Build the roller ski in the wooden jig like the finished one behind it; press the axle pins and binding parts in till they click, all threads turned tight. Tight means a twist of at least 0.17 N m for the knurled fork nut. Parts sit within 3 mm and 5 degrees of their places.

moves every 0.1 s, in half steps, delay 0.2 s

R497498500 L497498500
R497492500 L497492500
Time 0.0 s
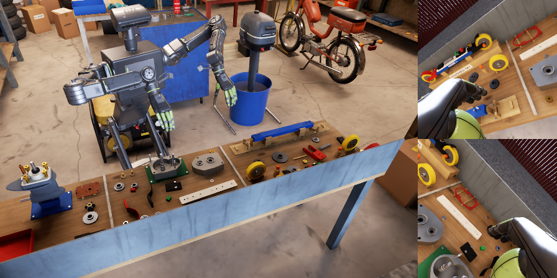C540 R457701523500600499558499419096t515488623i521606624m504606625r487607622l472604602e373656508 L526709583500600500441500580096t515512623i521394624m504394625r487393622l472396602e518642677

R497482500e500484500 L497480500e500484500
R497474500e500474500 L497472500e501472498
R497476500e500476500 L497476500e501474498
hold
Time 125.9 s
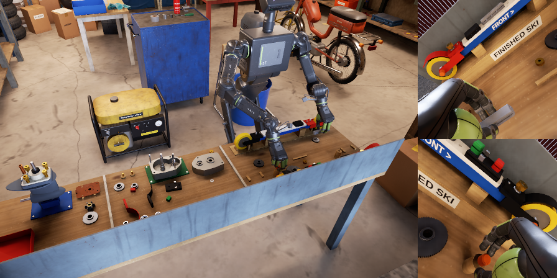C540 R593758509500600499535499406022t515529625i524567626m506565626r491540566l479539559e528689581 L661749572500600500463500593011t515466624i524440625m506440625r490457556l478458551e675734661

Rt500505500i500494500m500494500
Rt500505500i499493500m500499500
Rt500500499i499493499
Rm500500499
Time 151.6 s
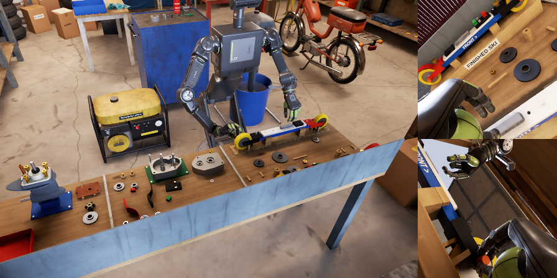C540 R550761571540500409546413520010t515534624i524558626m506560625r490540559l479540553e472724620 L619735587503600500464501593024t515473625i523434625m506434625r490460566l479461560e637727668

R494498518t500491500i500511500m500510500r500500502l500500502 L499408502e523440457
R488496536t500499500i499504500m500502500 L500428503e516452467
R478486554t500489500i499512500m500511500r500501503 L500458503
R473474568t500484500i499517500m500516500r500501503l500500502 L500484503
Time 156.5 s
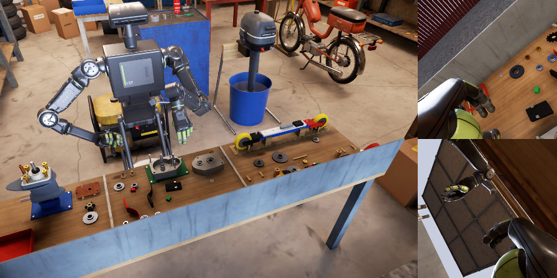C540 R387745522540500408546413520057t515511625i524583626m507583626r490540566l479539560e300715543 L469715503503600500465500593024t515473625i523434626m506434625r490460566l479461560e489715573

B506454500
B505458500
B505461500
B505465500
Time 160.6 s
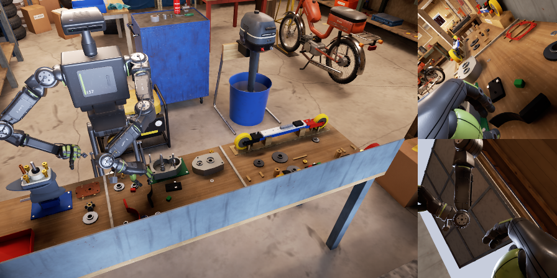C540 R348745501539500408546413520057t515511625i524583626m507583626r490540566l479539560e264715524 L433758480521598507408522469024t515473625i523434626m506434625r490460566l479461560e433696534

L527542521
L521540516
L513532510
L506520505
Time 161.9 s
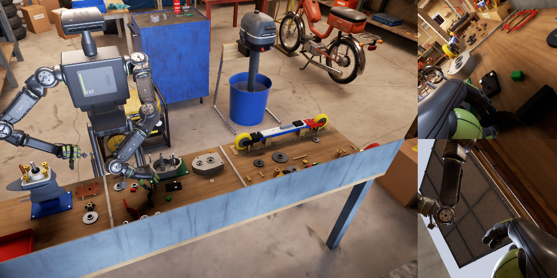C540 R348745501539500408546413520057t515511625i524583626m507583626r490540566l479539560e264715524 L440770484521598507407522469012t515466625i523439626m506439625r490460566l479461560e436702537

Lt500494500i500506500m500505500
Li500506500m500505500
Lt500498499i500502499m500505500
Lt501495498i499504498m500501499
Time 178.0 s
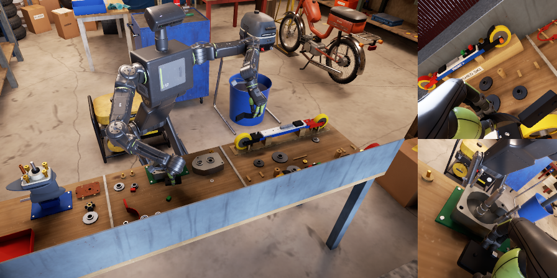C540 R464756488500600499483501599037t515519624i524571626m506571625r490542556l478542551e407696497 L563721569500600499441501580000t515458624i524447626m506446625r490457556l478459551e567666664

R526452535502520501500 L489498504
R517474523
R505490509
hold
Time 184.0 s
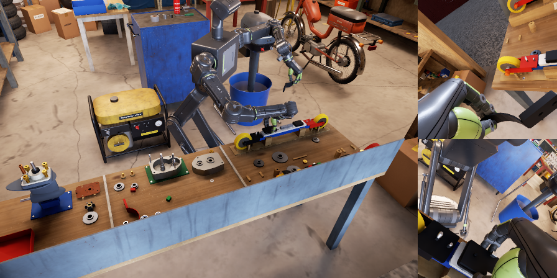C540 R592750576498600501462498592037t515519624i524571626m506571625r490543556l478542551e534700540 L637721655500600500412500548000t515458625i524447626m507446625r490457556l478459551e613666744

R497508500
R497508500
R497498500
hold
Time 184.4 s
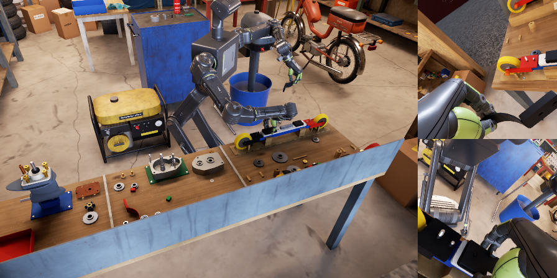C540 R592752576498600501462498592037t515519624i524571626m506571625r490543556l478542551e534701541 L637721655500600500412500548000t515458625i524447626m507446625r490457556l478459551e613666744

hold
hold
Rt500520495
hold
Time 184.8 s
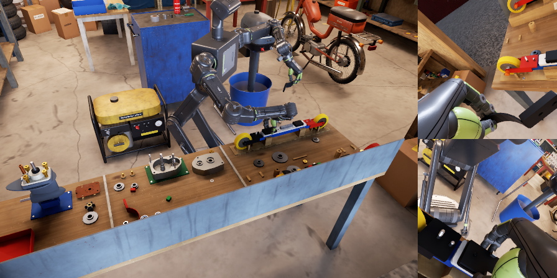C540 R592752576498600501462498592037t515519624i524571626m506571625r490543556l478542551e534700541 L637721655500600500412500548000t515458625i524447626m507446625r490457556l478459551e613666744

hold
R497502500t502532490i498484495m500484494r500500501
R497508500t503541485i498479494m499480492
R497512500
R497518500t504542484i498478493m499479492
R497524500r500500499
R497526500
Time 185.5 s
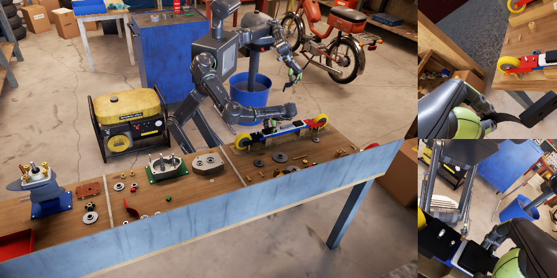C540 R592752576499600501462498592036t515520624i524571625m506571625r490543557l478542551e534701541 L637721655500600500412500548000t515458625i524447626m507446625r490457556l478459551e613666744

R497530500
R496532499
hold
R496532499
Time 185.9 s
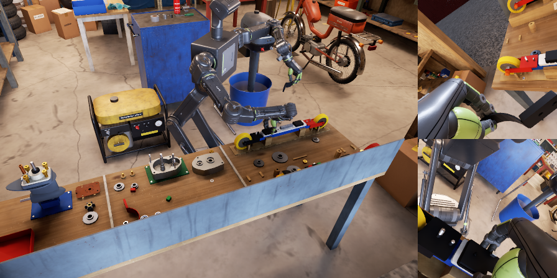C540 R593752576499600501462499592036t516520624i524571625m508571624r490543556l478541551e534701541 L636721655500600500412500548000t515458625i524447626m507446625r490457556l478459551e613666744

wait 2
R496522499t502531491i498485496m498485495
R497512500t500509498i499495499m499496499
R497506500502500501500t500499500i500501500m500501500
R499500502t500497500i500504500m501503500
R499496502t500495500i500505500m501505500r500500501
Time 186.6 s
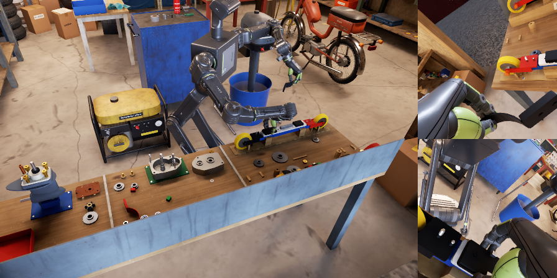C540 R593752576498600501462499592037t516518624i524571625m507571624r490543556l478541551e534701541 L637721655500600500412500548000t515458625i524447626m507446625r490457556l478459551e613666744

R497494500t500492500i500511500m500512500r500499502l501498503
R497478500t499493500i500508500m499510501r500498506l500498505
R498458499t499497500m499505500r500499504l500499504
R497442498t500501500m499500500r500497504l500499502
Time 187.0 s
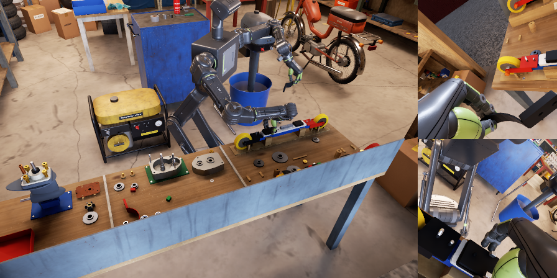C540 R593752576498600501462498592052t516512624i524579625m508579625r490542557l479540552e534701541 L637721655500600500412500548000t515458625i524447626m507446625r490457556l478459551e613666744

R494442498t500502500r500498503l500500502
R497462498r500498503
Rr500500502
Rr500500502l501500502
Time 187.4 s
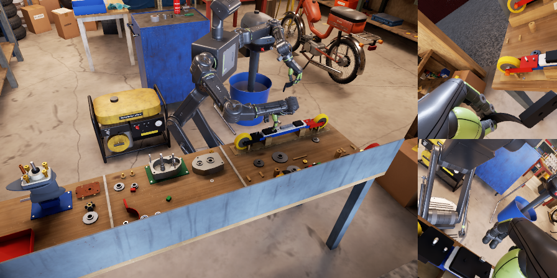C540 R592740576499600501462498592055t515511624i524582625m507582625r490539563l478539556e534697539 L637721655500600500412500548000t515458625i524447626m507446625r490457556l478459551e613666744

hold
Rr500501501
Rr500501501l500500502
Ri499501500
R497498500t500495501i498507501m499490497l500500501
Rt500486501i495516501m498471481
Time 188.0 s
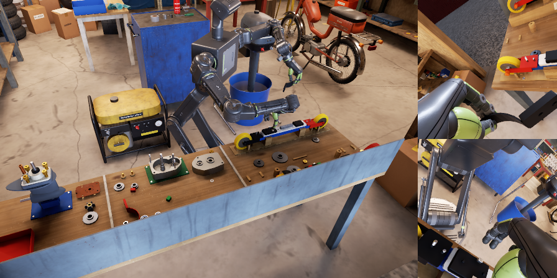C540 R592740576498600502462498592055t515511624i524582625m507582625r490540566l479539559e534697539 L637721655500600500412500548000t515458625i524447626m507446625r490457556l478459551e613666744

Rt500480500i494520499m499464462
Rt500481498i493516497m501473458
hold
hold
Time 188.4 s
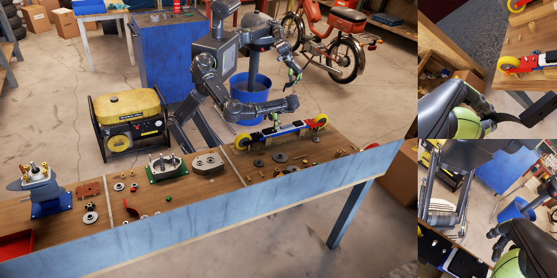C540 R592740576498600502462498592066t515492624i518602625m505546590r490540566l479539560e534697539 L637721655500600500412500548000t515458625i524447626m507446625r490457556l478459551e613666744

Rm500499494
Rm500500496
hold
hold
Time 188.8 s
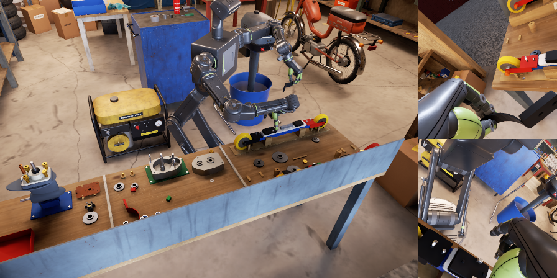C540 R592740576498600502462498592071t515488623i515606624m506543576r490540566l479539560e534697539 L637721655500600500412500548000t515458625i524447626m507446625r490457556l478459551e613666744

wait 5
R508494506504520511500t500509502i500484502 L491498488505504481500
R520490510511540521500t500512502i500482498 L483498477511510463500
R526488512514548524500t500512501i500484496e514500508 L478498466511512456500
R527488514513548523500t500510498i500487484 L477496462511512456500t504484494
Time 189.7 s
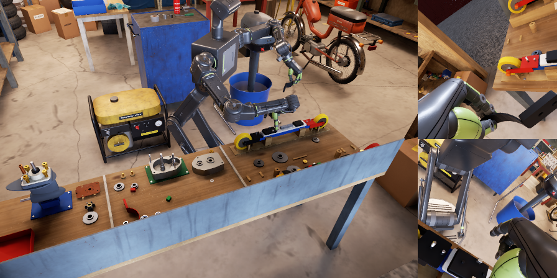C540 R594739577493600504472494596063t515492624i515597625m506543575r490540566l479539560e536697540 L636721654510600502414507550000t515458625i524447626m507446625r490457556l478459551e615666741

R531486516513548523500t500509493i501491485 L476496459511512456500
R534484518513546523500t500511486i500497492 L476498456511510456500
R537484521513546523500t501513488i500500501m500500499 L475498453510510455500e532510396
R536484522513548523500t500514498i501490496m500500497r500500498l500500498 L475498453510512455500
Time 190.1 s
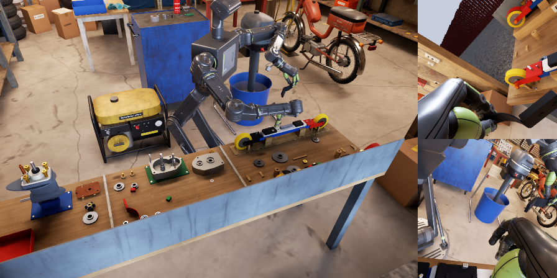C540 R600737581480596520509482598040t515506621i516579610m506543575r490540566l479539560e538698542 L633720646542590508425529559000t515458625i524447626m507446625r490457556l478459551e623668724

R535484520513548523500t500502498i500498497m500500499r499500500l500499500 L477498454511512456500
R534482521513548523500t499502498i500498500l501500500 L477498454510510457500
R534484521513548523500t500497493i499505500r500500501l500500501 L477498454510512457500
R533484520511548521500m500500501e491500495 L477500454511512456500e499562433
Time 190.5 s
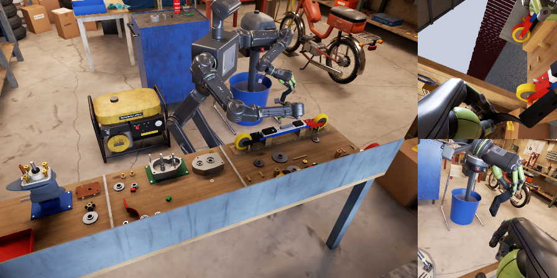C540 R608733586474589537546478586026t516518614i516575608m506543573r490540565l479539559e538700543 L630719635570571510443547567000t515458625i524447626m507446625r490457556l478459551e627671701

R530484520513544520500 L479500459510512457500e487616480
R530486520511542519500 L483500467508510461500e482608494
R530488523510542520500 L486500469508508461500e485564481
R530486523511544521500 L485500463510510457500e488536470
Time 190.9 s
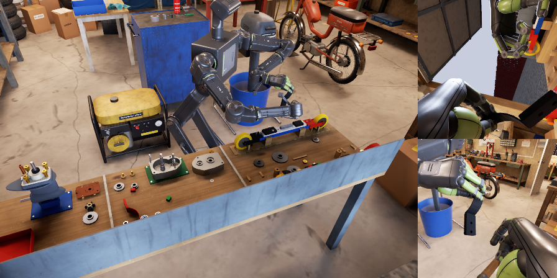C540 R616730590476580554575480563030t516516608i516578608m506543574r490540566l478539560e536700542 L626718625589545508465556576000t515458625i524447626m507446625r490457556l478459551e624689692

R527488521513546523500 L485502463511512456500e489532479
R524492521514548524500 L486502469511512456500e487534490
R518500526511542519500 L488502476511512456500e489534501
R511508531507530513500 L492502481510512455500e491530511
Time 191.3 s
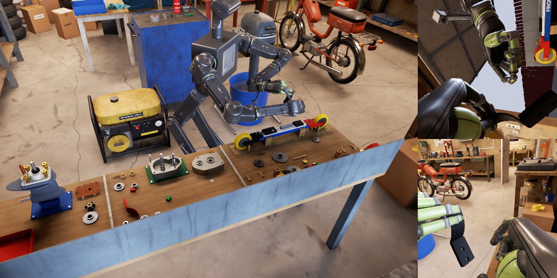C540 R623728595484572568594490533030t516516607i516578608m506543574r490540566l478539560e534699540 L623718617599514503489557582000t515458625i524447626m507446625r490457556l478459551e621697687

R503510525505518509500 L496502489507510468500e493522512
R500502513 L498500496504504485500e498508509
hold
hold
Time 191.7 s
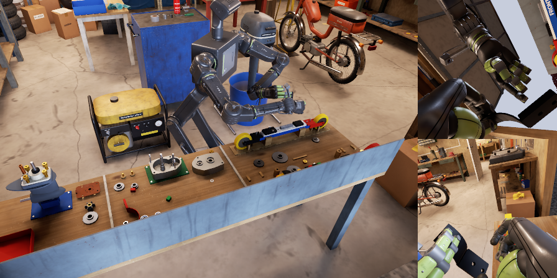C540 R625729601491566574599498513030t516516607i516578608m506543574r490540566l478539560e533699539 L622717613599488496510551585000t515458625i524447626m507446625r490457556l478459551e620702689

R498500503
R496512515504506495500
R494524528506514492500
R493530535509514492500
